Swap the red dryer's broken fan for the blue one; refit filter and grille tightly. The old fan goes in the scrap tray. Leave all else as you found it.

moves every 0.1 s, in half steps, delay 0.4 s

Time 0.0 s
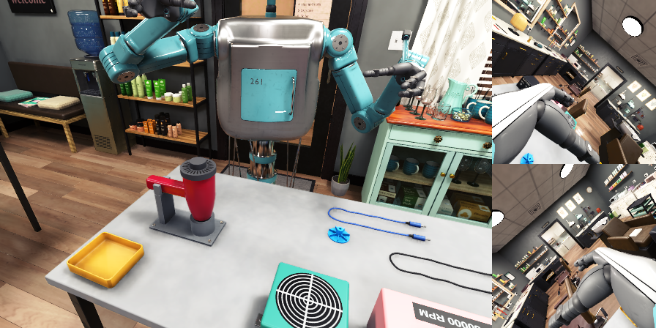C529 R459493404550510414413505450096t515488623i521606624m504606625e402532470 L584530411406510466465490593096t515512623i521394624m504394625e620581495

hold
R499484502 L496502503497502496500
R499458506500498504500 L492506507494508490500
R499434517503492512500 L491506509491514482500
R496420531505488522500 L492506507486518478500
R493420548507484528500 L493504506483520474500
R490430555507482532500e485438517 L493504506482520472500
R489442561509480533500 L490504506482520472500
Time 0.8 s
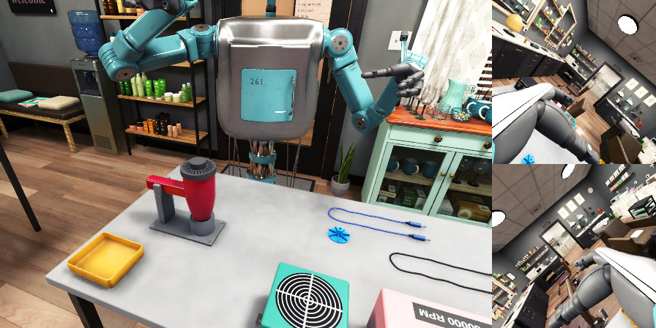C529 R459488405551511414414504449096t515488623i521606624m504606625e403530469 L583531412406513470469495595096t515512623i521394624m504394625e620581496

R488452567509480533500e477450534 L490504506484520473500
R486464573507480532500e470456550 L490504506484520473500
R480478575507480532500e470468559 L492502507484520473500
R473504567509480533500 L490502506482520472500
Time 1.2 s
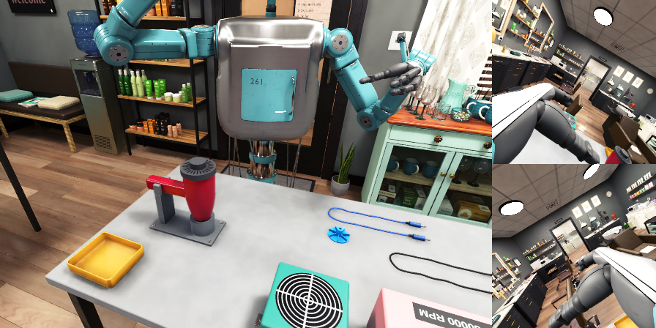C529 R458473415556526422421489440096t515488623i521606624m504606625e401518469 L582532414406528480483511598096t515512623i521394624m504394625e624578495

R469532547509480533500 L490504506482520472500
R471556519509480533500 L488504506484522473500
R476568495509480533500e472538578 L490504506484522473500e511486485
R482572478509480533500e480534566 L490504506483520474500e511480481
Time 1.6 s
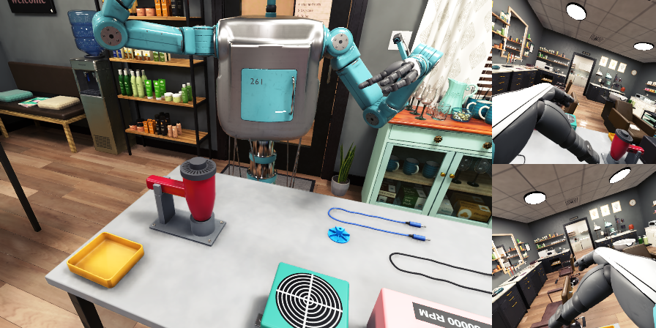C529 R454467431558544432435476428096t515488623i521606624m504606625e396508478 L580533416411545489501524597096t515512623i521394624m504394625e628574492

R485572466508480535500e488524554 L490504506484520473500e512480479
R488572461506480534500e492516540 L490504506484520473500e508486484
R488572459507482532500e497516521 L489504508482520472500e511478481
R489572462509482533500 L488504507482520472500
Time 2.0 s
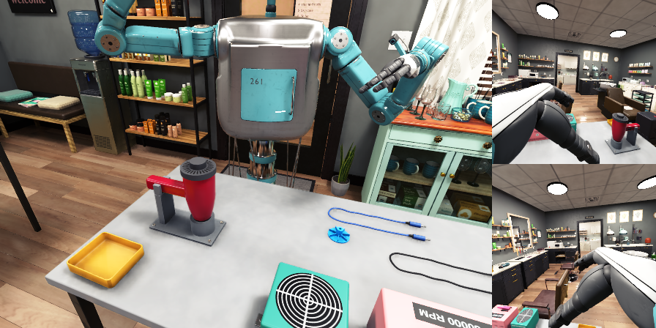C529 R449480434555562443453467418096t515488623i521606624m504606625e389514494 L578535418421561496521534592096t515512623i521394624m504394625e632570488

R492572461509480533500 L488504507484522473500
R495572460509480533500 L489504508484522473500
R496574463509482533500 L489504510483520474500
R497574468506482534500 L489506510483520474500
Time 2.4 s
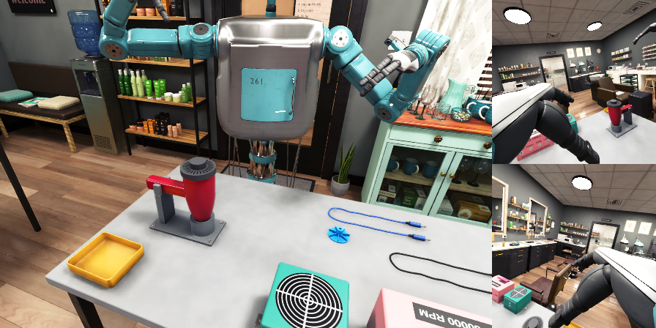C529 R446495427545576454473462411096t515488623i521606624m504606625e387518502 L576536419434575498541538583096t515512623i521394624m504394625e634566484

R498576471506480534500 L487506509484520473500
R499578473509480533500 L489504510482520472500
R499582475509482533500 L489504508482520472500
R500582480507484528500 L489506508485520475500
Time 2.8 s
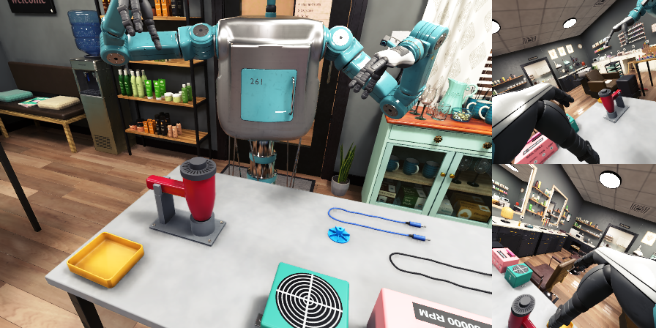C529 R444511419531588464495464407096t515488623i521606624m504606625e388523499 L575538421450586497560538570096t515512623i521394624m504394625e636561480

R502582487505488522500 L489506508488518479500
R501568494502492514500 L489506510490512484500
R499546497 L489506508492508489500
R500524500 L492504507496506494500
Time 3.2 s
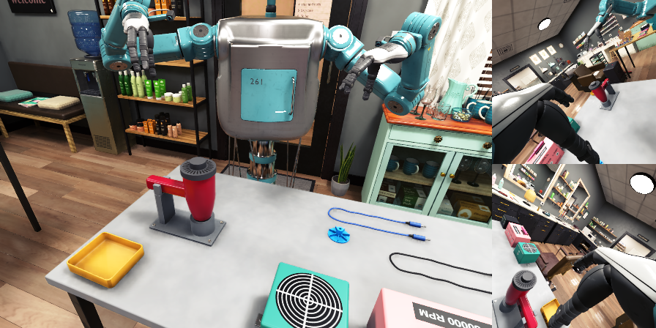C529 R443528414513595473516471406096t515488623i521606624m504606625e390527495 L573539423468594492577531556096t515512623i521394624m504394625e637556475

R502508501500500500500 L498502504499502497500
hold
hold
R500500500
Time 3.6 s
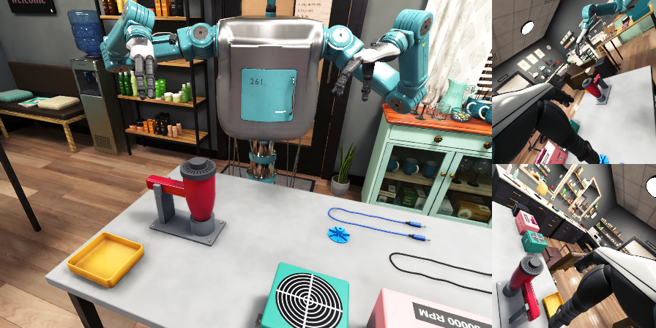C529 R443540413506597475523474406096t515488623i521606624m504606625e389529497 L571541424477596488584526547096t515512623i521394624m504394625e637554473

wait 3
B502501496
B507502485
B513503471
B519505457
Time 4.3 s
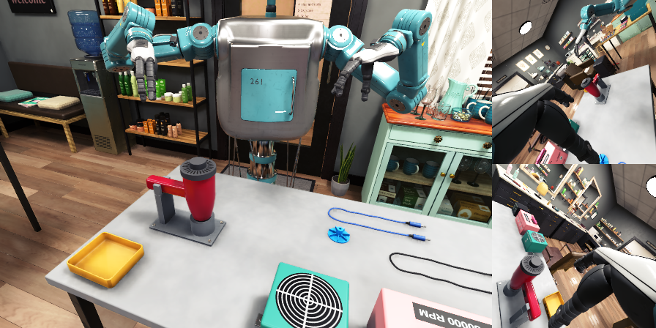C529 R443541413506597475523474406096t515488623i521606624m504606625e389529498 L571541425477597488585526547096t515512623i521394624m504394625e637554473

B525506445
B529507436
B532507431
L498500499 B533507428
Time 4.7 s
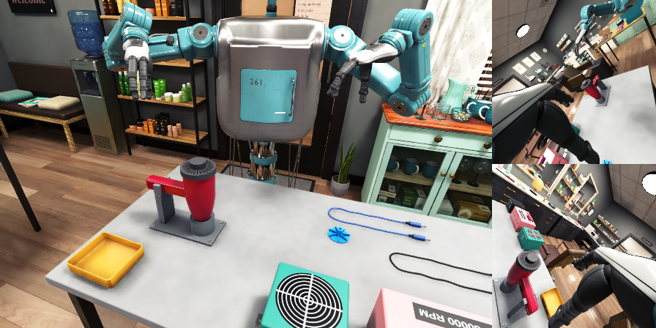C529 R437541414505596474517474405096t515488623i521606624m504606625e389529501 L566541418477597489587526542096t515512623i521394624m504394625e635554465

B532507428
B530507432
B527507439
B523506449
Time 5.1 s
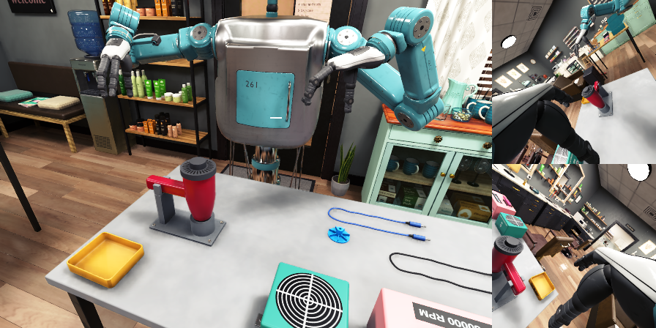C529 R419541420500596474498474404096t515488623i521606624m504606625e389529514 L546541399475597494594526524096t515512623i521394624m504394625e624554433

R500500500 B517504461
B511503475
B505501489
hold
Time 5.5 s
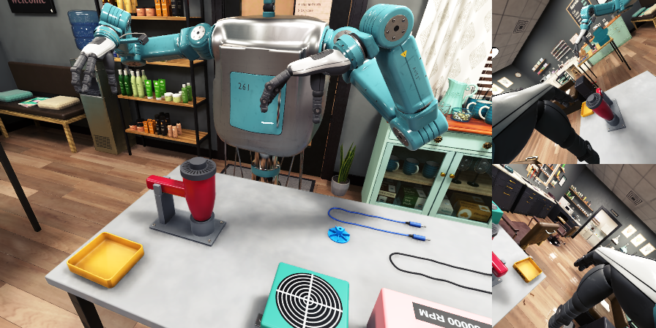C529 R403541429495597474479474406096t515488623i521606624m504606625e392529528 L523541383474597499597526505096t515512623i521394624m504394625e605554401

hold
hold
hold
hold
